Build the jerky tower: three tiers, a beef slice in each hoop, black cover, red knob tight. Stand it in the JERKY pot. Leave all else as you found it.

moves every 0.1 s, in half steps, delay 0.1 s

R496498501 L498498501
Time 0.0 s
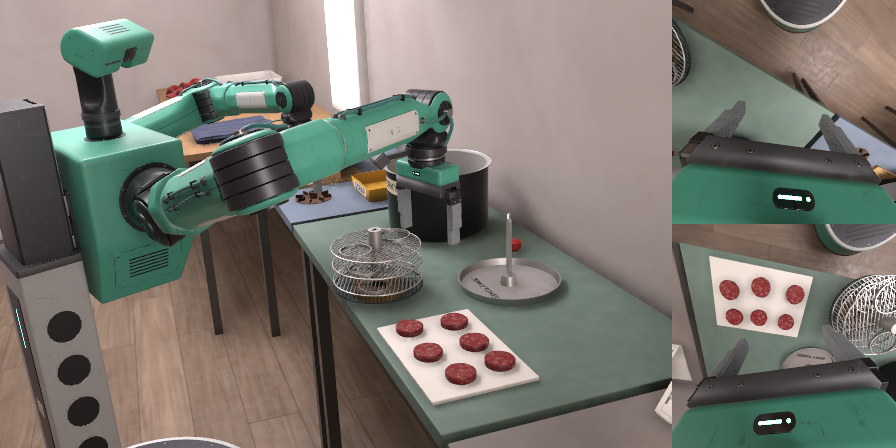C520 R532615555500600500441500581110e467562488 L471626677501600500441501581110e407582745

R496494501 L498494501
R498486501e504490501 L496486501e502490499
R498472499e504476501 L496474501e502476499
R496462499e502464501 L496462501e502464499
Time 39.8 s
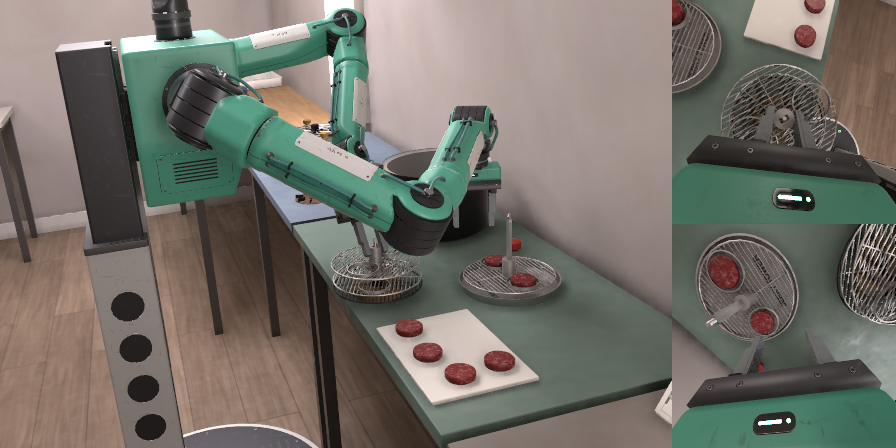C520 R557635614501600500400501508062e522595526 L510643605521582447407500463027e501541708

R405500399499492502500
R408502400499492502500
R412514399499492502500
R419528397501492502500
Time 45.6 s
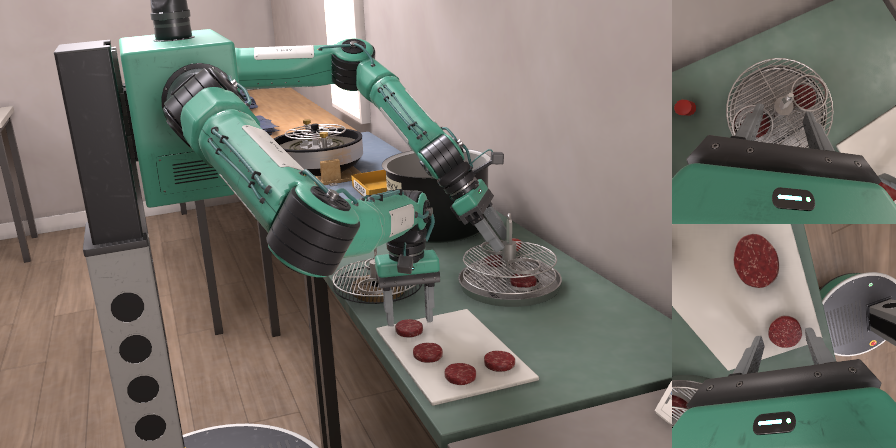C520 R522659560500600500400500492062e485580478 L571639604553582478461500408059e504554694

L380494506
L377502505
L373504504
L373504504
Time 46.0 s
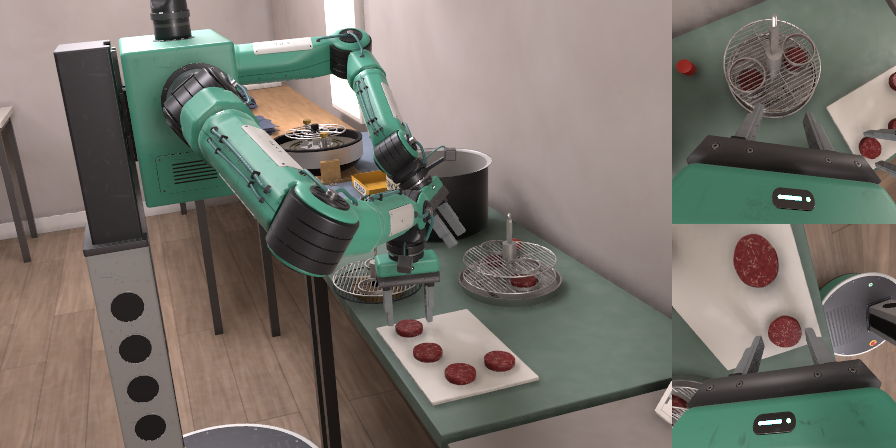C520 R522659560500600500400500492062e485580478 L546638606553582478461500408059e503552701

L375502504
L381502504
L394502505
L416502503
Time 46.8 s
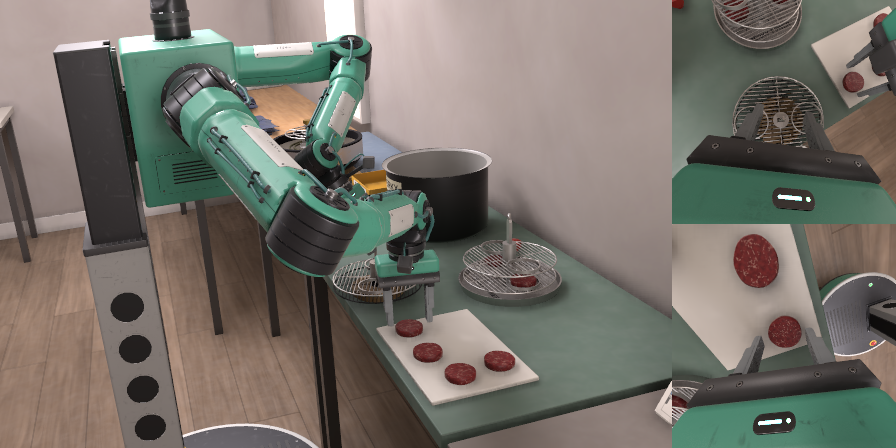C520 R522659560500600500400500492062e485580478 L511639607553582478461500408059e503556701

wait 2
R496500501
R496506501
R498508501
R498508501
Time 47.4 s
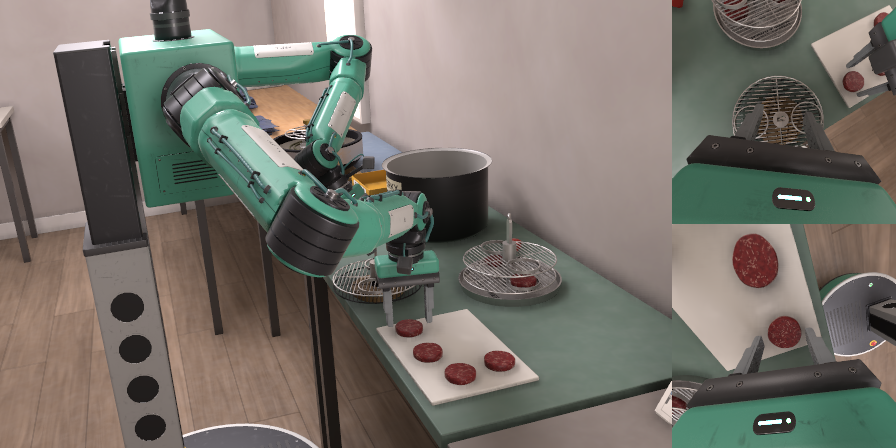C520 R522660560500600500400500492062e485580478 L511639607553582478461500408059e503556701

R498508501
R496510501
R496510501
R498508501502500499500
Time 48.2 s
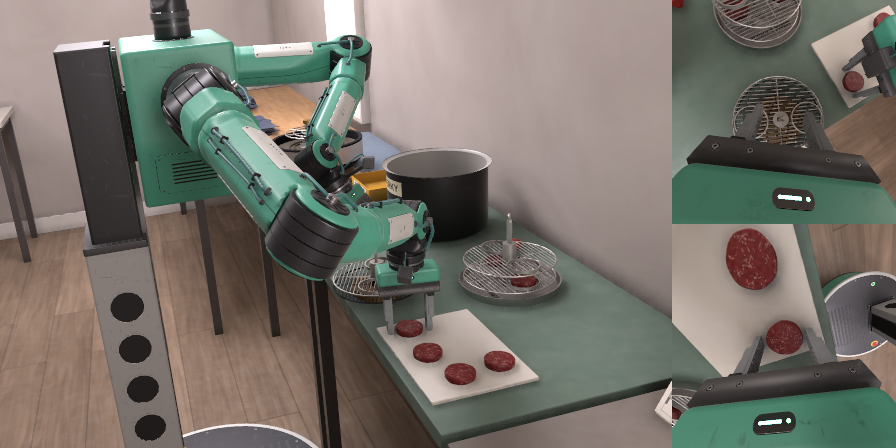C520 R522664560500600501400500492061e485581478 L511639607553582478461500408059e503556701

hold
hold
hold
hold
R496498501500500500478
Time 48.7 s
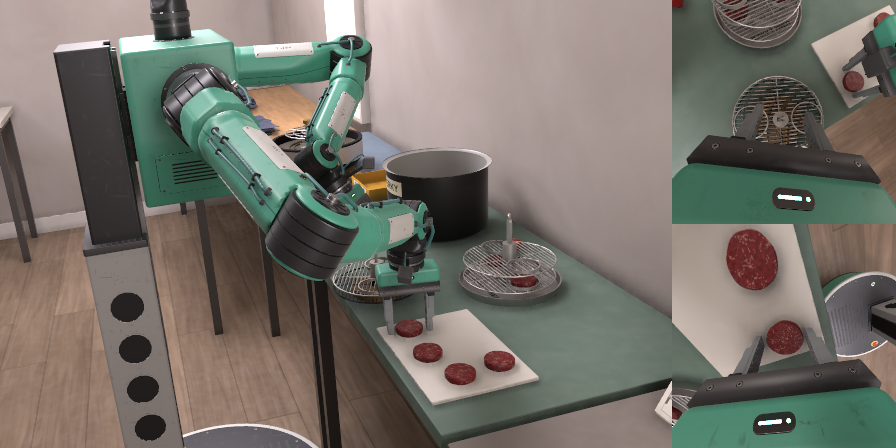C520 R522664560500600500400500492061e485581478 L511639607553582478461500408059e503556701

hold
hold
hold
R499496502
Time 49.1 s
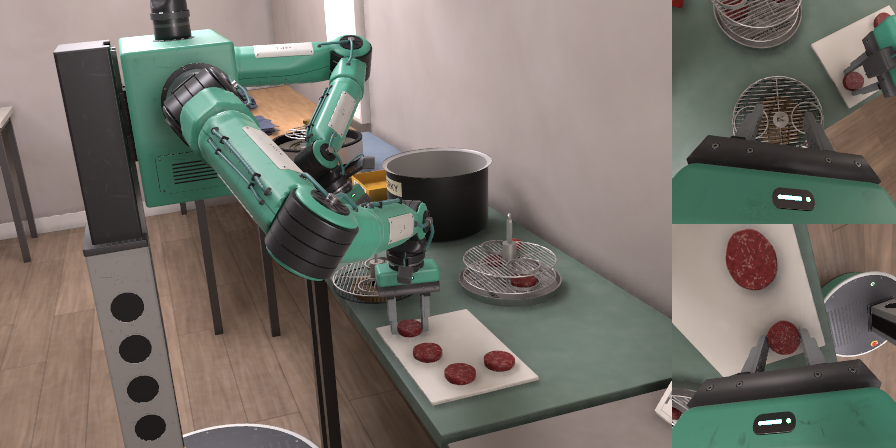C520 R521664560500600501400500492044e485581478 L512639607553582478461500408059e503556701

R501476504
R508454506
R539444521
R573446541504500499500
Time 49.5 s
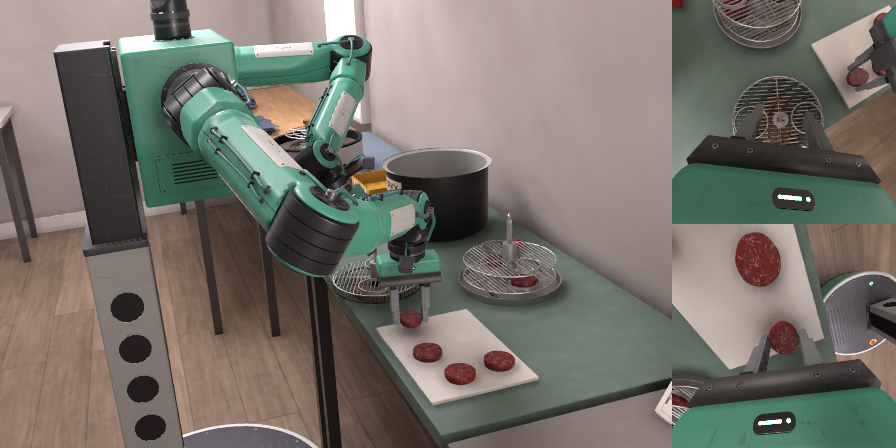C520 R525656561500600500400500492042e487580479 L511639607553582478461500408059e503556701

R597454553506500500500
R606458557504500501500
R606460559504500501500
R606460559506500498500
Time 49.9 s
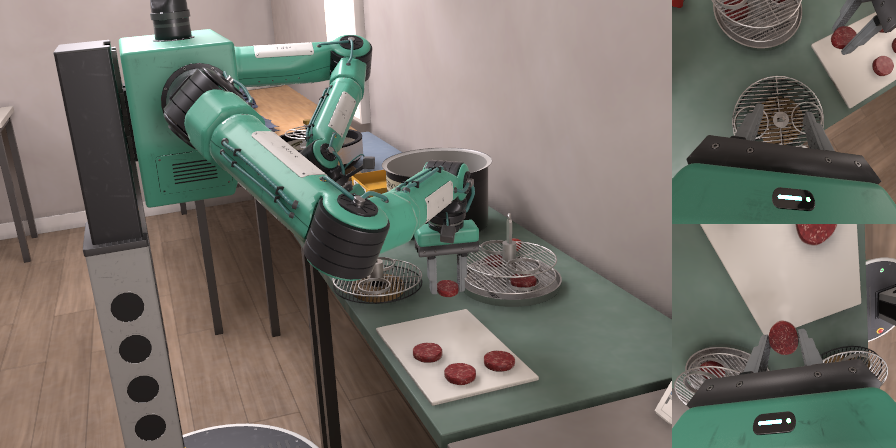C520 R547647573499600504400499492041e500588491 L512640607553582478461500408059e503556701

R606464559506500498500
R606468559506500498500
R604476558504500499500e564508580
R596486552504500499500e557502578
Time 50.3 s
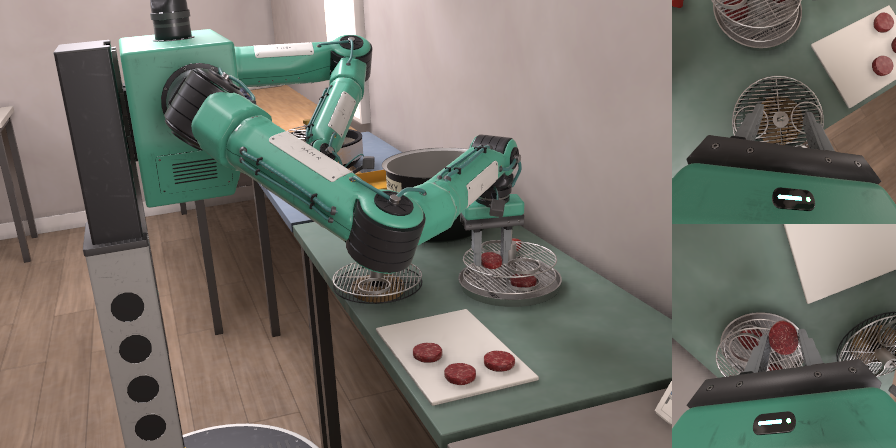C520 R570641585499600508400499492041e513591507 L512639607553582478461500408059e503556701

R575492541
R551496528501502498500
R524498512501502498500
hold
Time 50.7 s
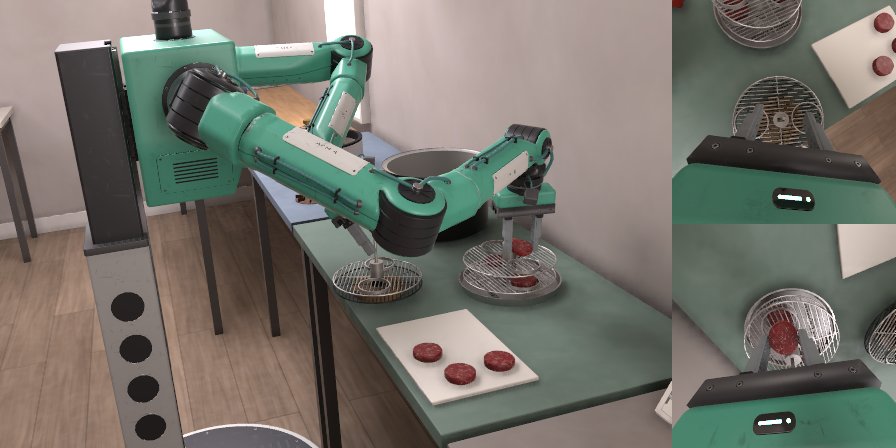C520 R582640592499600510400499493041e519591516 L512639607553582478461500408059e504556701

R498498501
hold
hold
hold
R498514501
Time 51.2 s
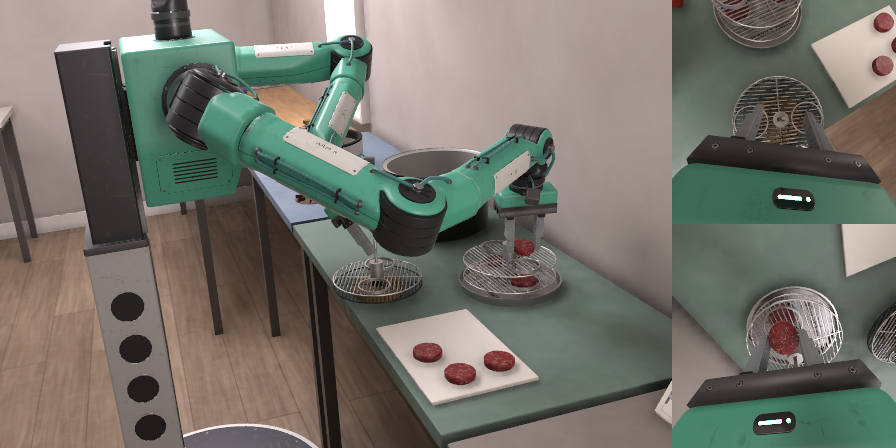C520 R582641592499599510400500493041e520591517 L512639607553582478461500408059e503556701

R498528501
R498532501
R498526501
R496516501
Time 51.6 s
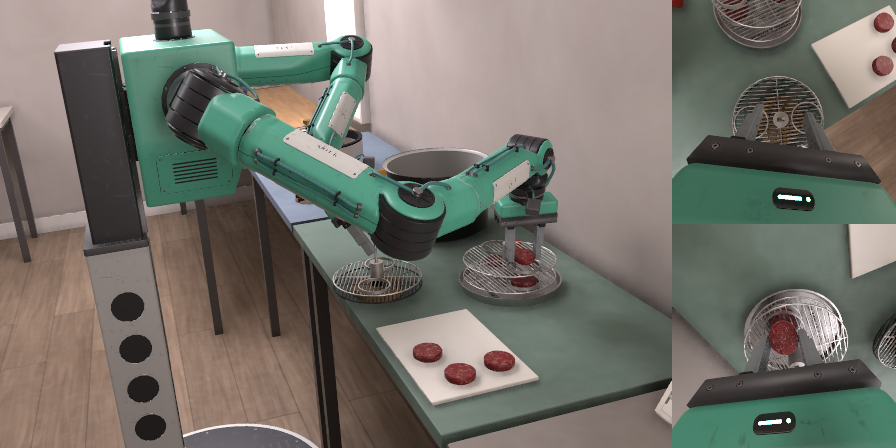C520 R582647592499599510400500493041e519594518 L512639607553582478461500408059e503556701

R496504501500500500516
hold
hold
hold
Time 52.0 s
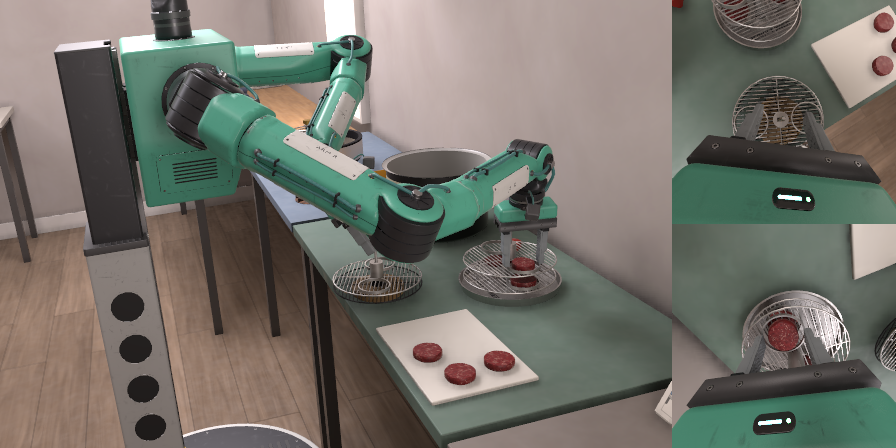C520 R582648592499599510400500493057e519594518 L512639607553582478461500408059e503556701

R498494501499500498505
R497474495
R489458482
R476476446498500501500
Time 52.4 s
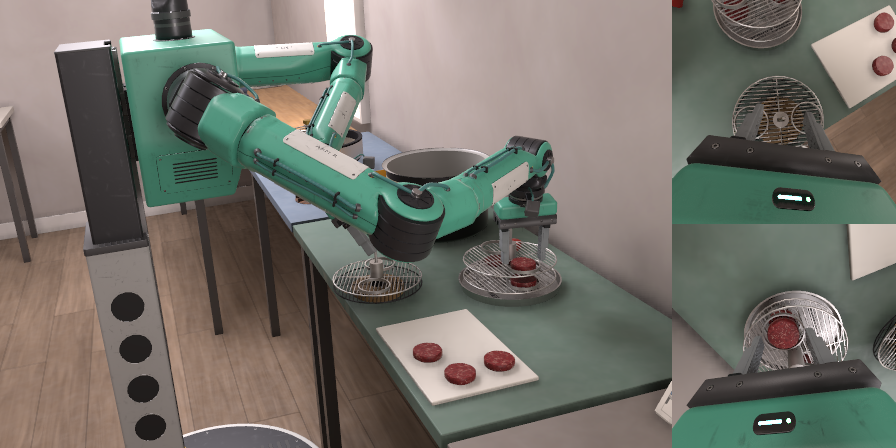C520 R581643590500599510400501493062e518592516 L512639607553582478461500408059e503556701

R462506409496500501500
R454526388494500502500
R451530385494500500500
R451530385494500500500
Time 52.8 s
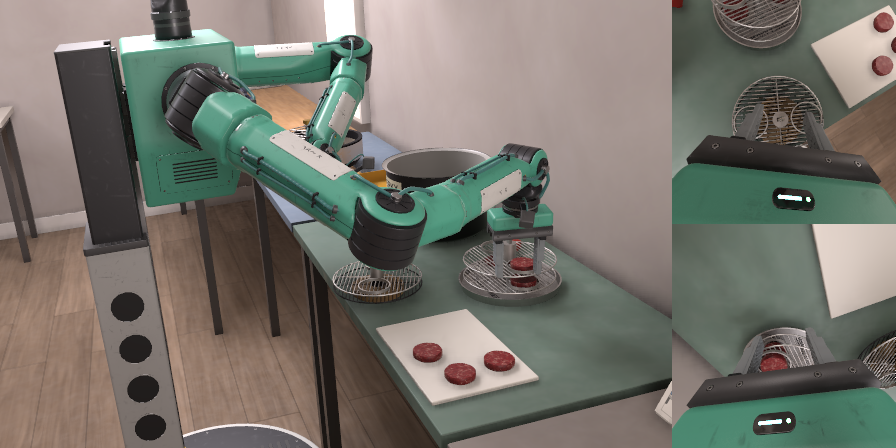C520 R573647568500600507400500493062e507589499 L511639606553582478461500408059e503556701

R452528386494500500500e437464425
R452530386
R451532385496500501500
R455530390494500500500
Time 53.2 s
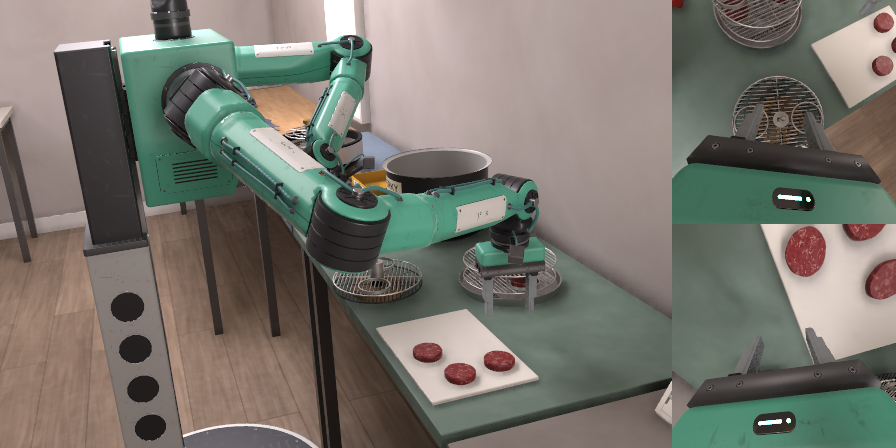C520 R564654544500600503400500493062e493581483 L511639607553582478461500408059e503556701

R459526399494500500500
R468518424
R476512448498500501500
R487504474
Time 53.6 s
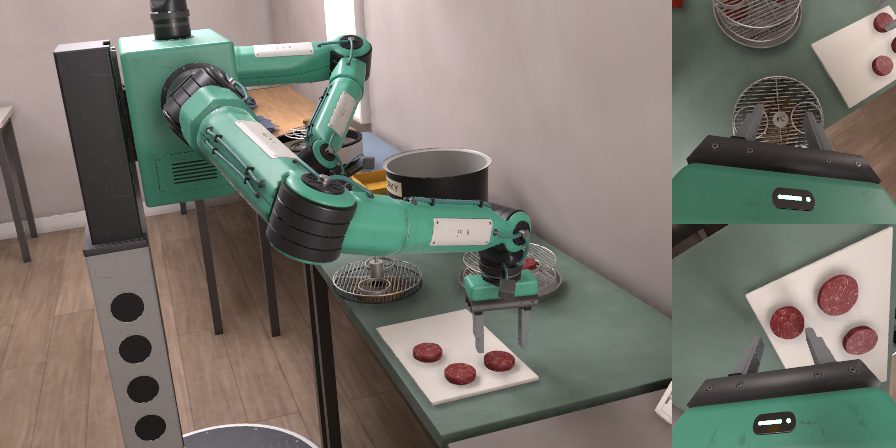C520 R557659527500600501400500493062e484574476 L511639607553582478461500408059e503556701

hold
hold
hold
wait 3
R497498503
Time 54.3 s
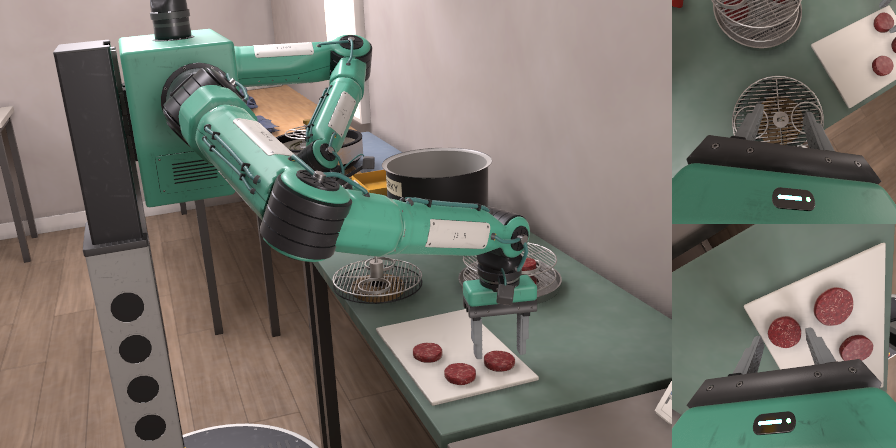C520 R557659526500600500400500493062e484573476 L512639607553582478461500408059e503556701

hold
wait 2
R498500501
R498504501
R496506501
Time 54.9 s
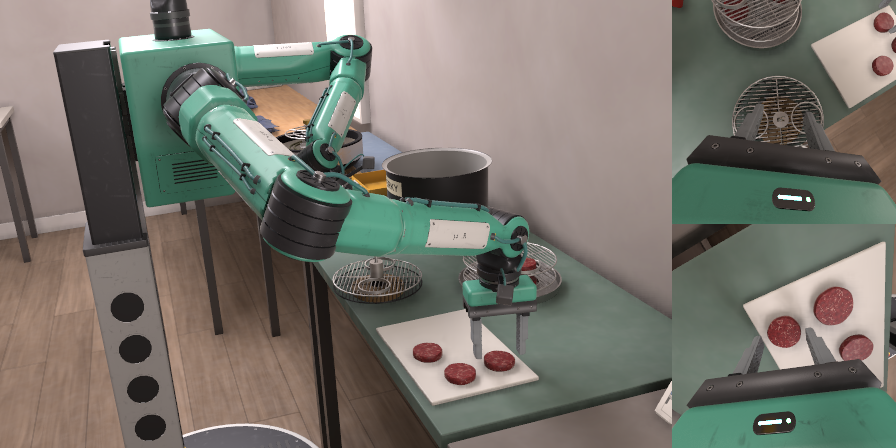C520 R557660526500600500400500493062e484574476 L512639607553582478461500408059e503556701

R496508501
R496508501
R498508501
R498508501
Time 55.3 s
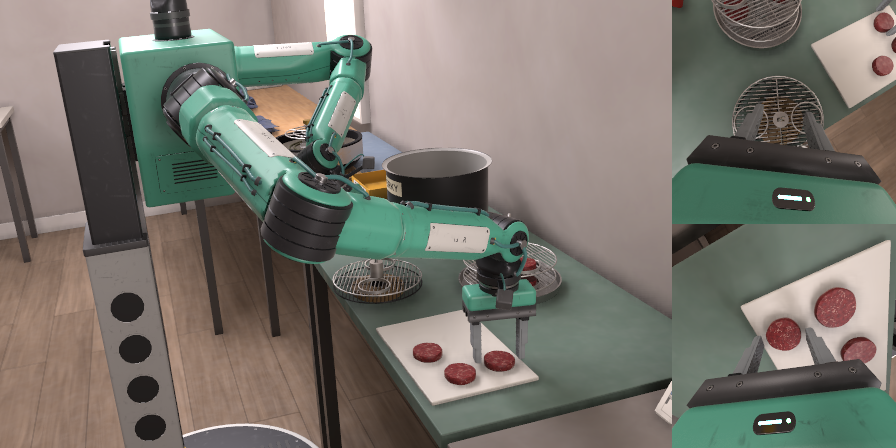C520 R556662526500600500400500493062e484575476 L512639607553582478461500408059e503556701

R498508501498500501500
R496506501
R497506503
R496506501
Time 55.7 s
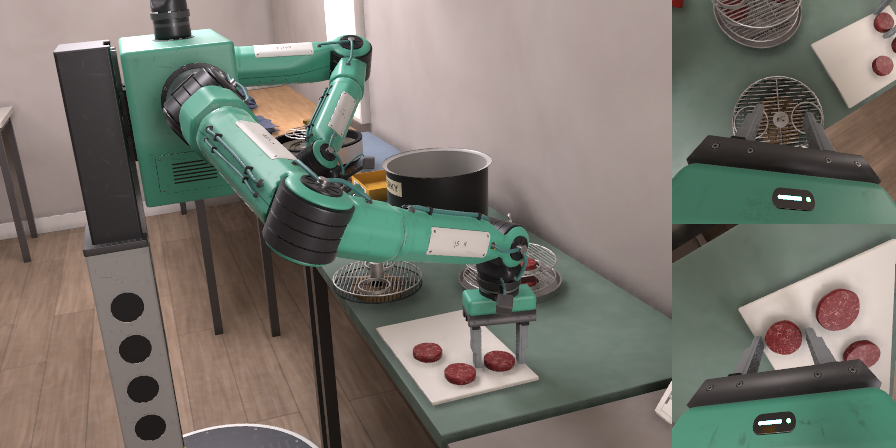C520 R556664526500600500400500493062e484575476 L512639607553582478461500408059e503556701

R498498501
hold
hold
hold
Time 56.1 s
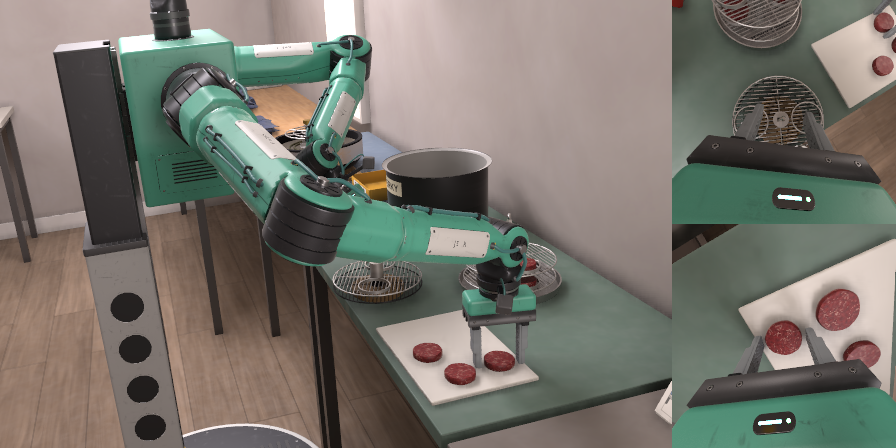C520 R556664526500600500400500493062e484575476 L512639607553582478461500408059e503556701

hold
hold
R499498502500500500478
hold
hold
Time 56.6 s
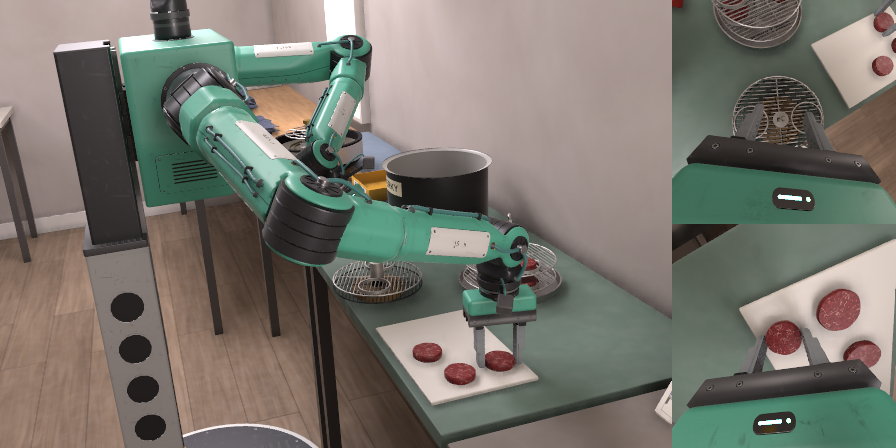C520 R556664526500600500400500493050e484575476 L512639607553582478461500408059e503556701

hold
R497488503
R495466505
R494442518
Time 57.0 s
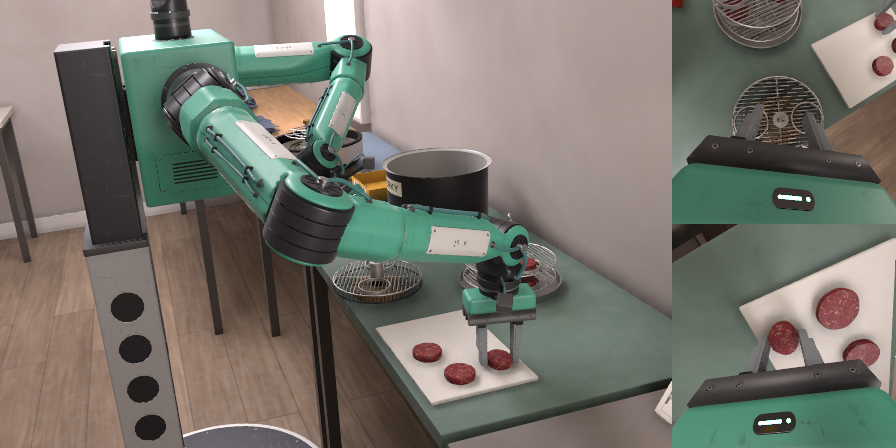C520 R556661526500600500400500493042e484574476 L512639607553582478461500408059e503556701

R492424548
R489416575
R485416593
R487422601
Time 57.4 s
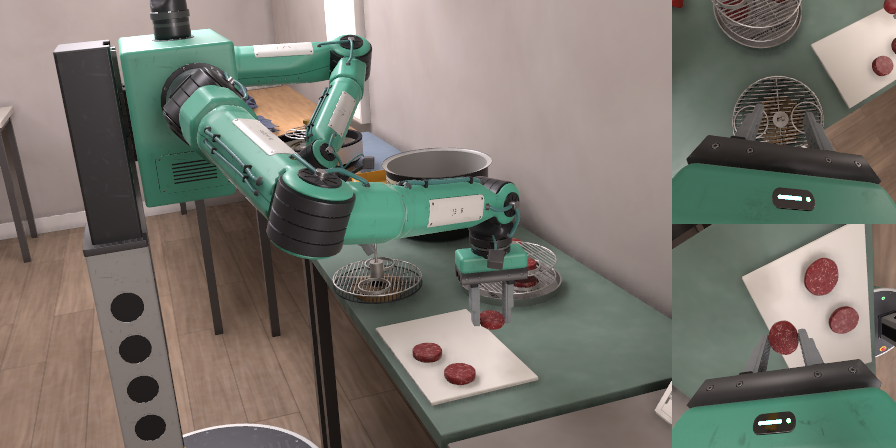C520 R554645540500600500400500493042e487574477 L512639607553582478461500408059e503556701

R491430608
R497442615
R507462622
R516480626e579546581
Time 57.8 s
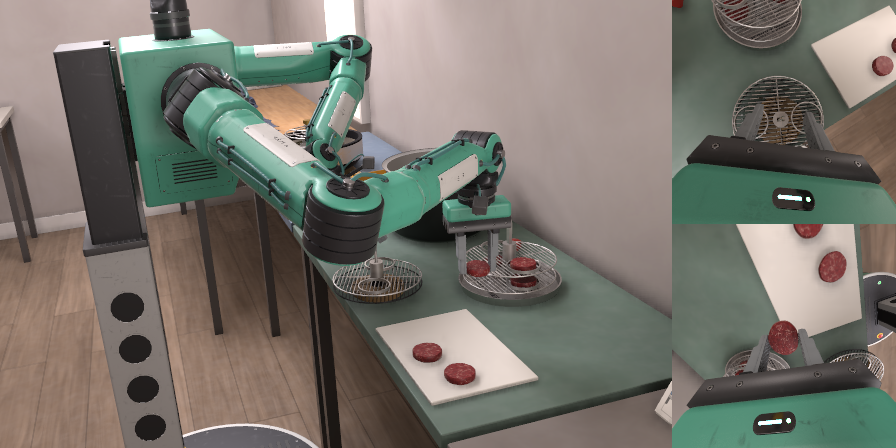C520 R554633563500600500400500493042e500582488 L511639607553582478461500408059e503556701

R520492625
R523496626
R521498627
R523498626501500498500
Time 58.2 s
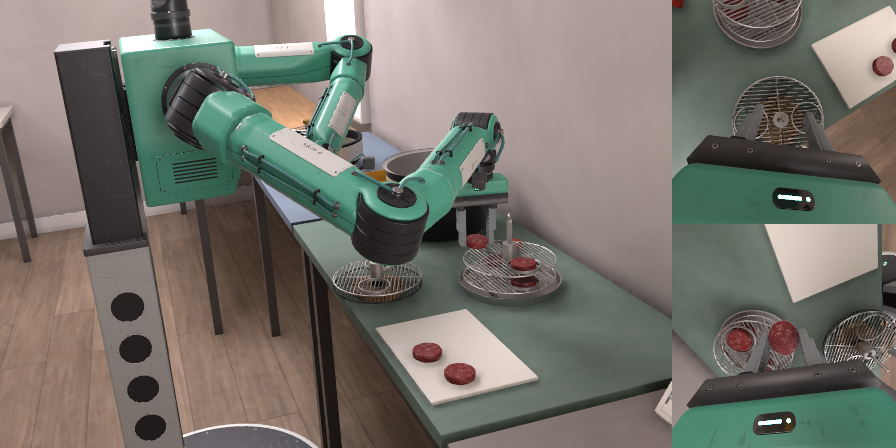C520 R559632590499600500400499493042e515590509 L512639607553582478461500408059e503556701

R523498626
R529506621
R545520602
R554536573
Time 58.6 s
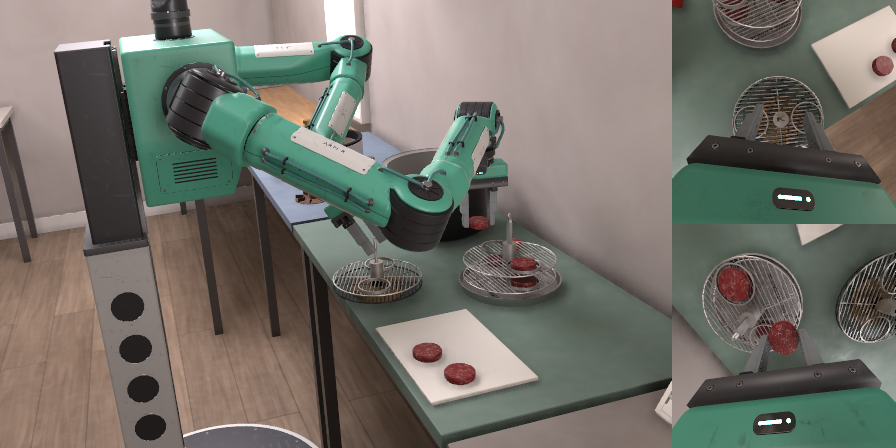C520 R566634615500600500400500493042e525594532 L511639607553582478461500408059e503556701

R552538534
R538532504
R519516495
R503504497
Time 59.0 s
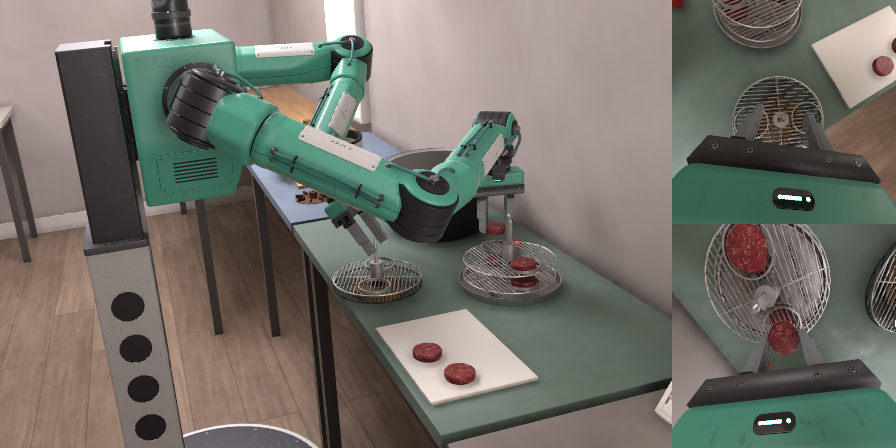C520 R574641619500600500400500493042e527595539 L512639606553582478461500408059e504556700

hold
hold
hold
hold
L496508501500518500491
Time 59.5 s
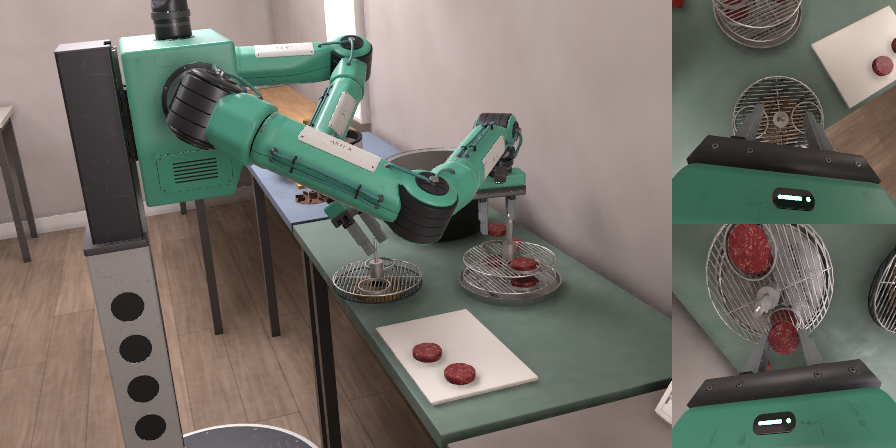C520 R574641619500600500400500493042e527596539 L512639607553582478461500408059e503556701

R498500501 L496518499500536500500
R497512503 L496532501500546500500
R496526501 L494544502498546501500
R496530501 L494546502498530501500
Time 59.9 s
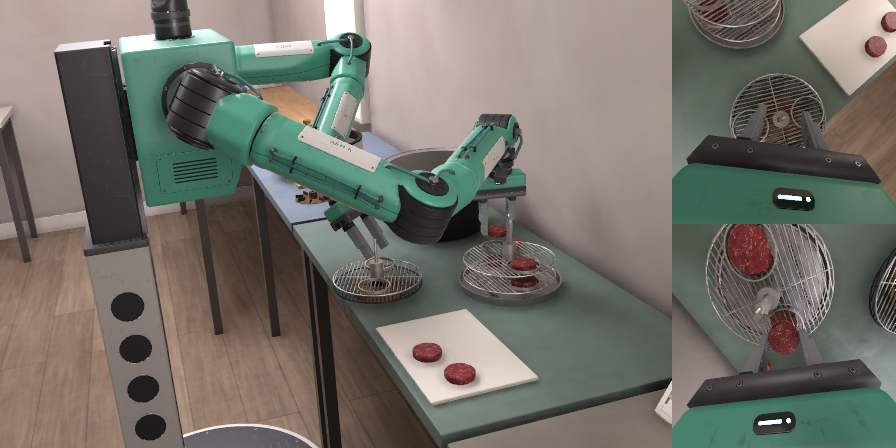C520 R574643619500600500400500493042e526597539 L511645606546582466439500420050e503555706

R498526499 L496540501500512500500
R498514501 L498522501
R498504501500500500516 L496506501500500500460
L496500501500500500460
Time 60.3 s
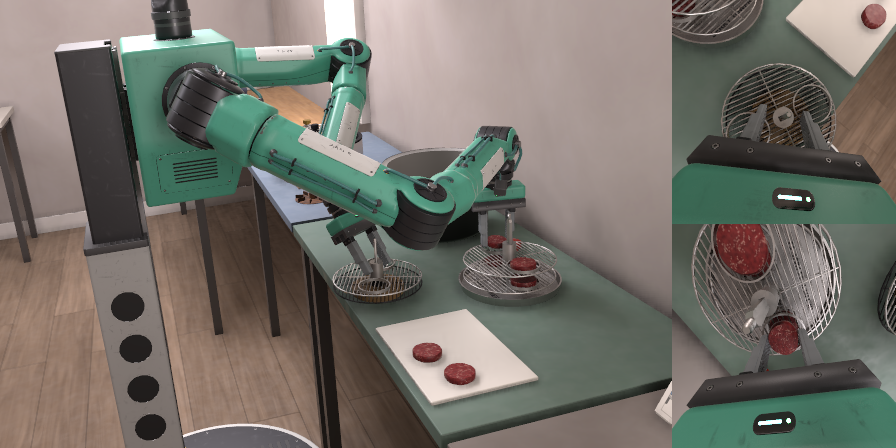C520 R574648619500600500400500493042e526598539 L511652606542582461432500427050e502558706

L497498503500500500460
L498498501500500500472
R496494499499500498504
R489472499
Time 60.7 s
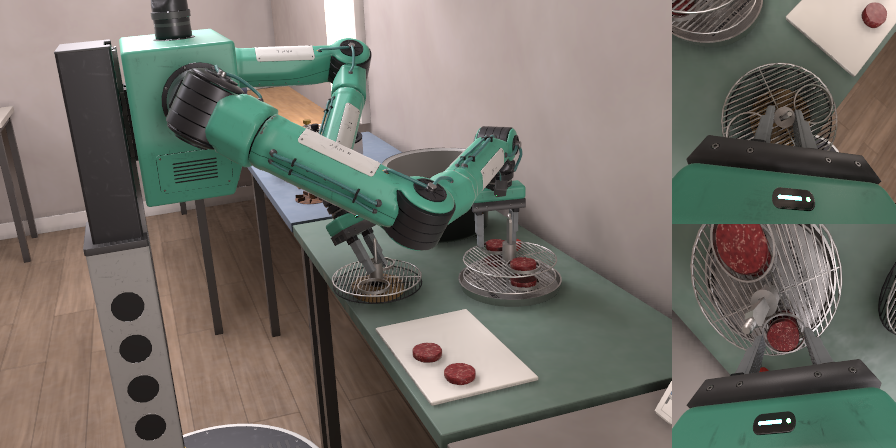C520 R574648619500600500400500493058e526598539 L511652606542582461432500427027e502558706

R476454494500500500500
R439460481
R402480464e475502434
R381496448
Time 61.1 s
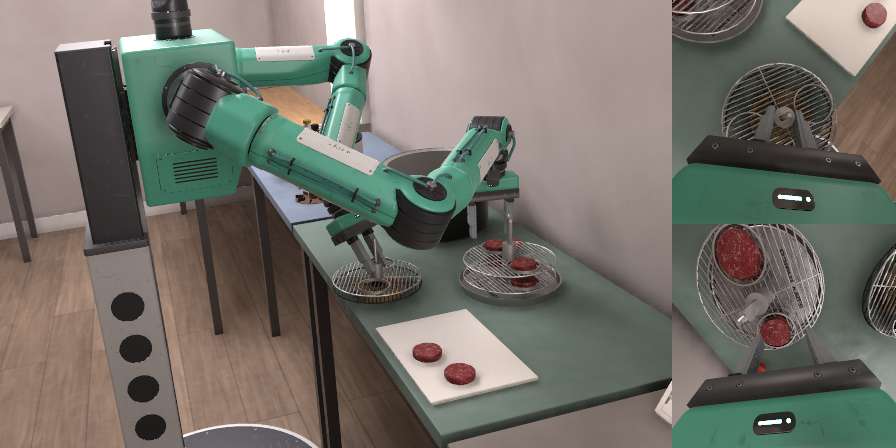C520 R566641616501600500400501493062e523597530 L511652606542582461432500427027e502558706

R384504435
R408516415
R431524394 L499498502
R450528381
